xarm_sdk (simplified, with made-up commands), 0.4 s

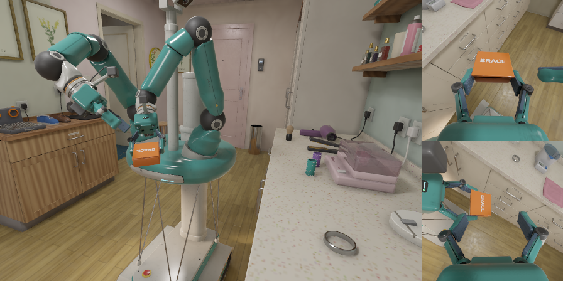R 469 111 204, -21 73 -65, 80 51 32, 96. L 408 135 127, 64 50 -59, 57 -82 -8, 71. Camera 886 535 335, -89 -37 -27, -39 92 3
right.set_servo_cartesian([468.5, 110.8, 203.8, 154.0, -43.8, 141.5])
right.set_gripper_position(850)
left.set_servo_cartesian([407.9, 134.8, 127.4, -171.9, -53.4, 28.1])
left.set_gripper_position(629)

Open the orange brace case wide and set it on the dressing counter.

right.set_servo_cartesian([454.2, 128.7, 196.3, 154.0, -43.9, 141.5])
left.set_servo_cartesian([407.8, 134.8, 127.5, -171.9, -53.5, 28.0])
left.set_gripper_position(544)
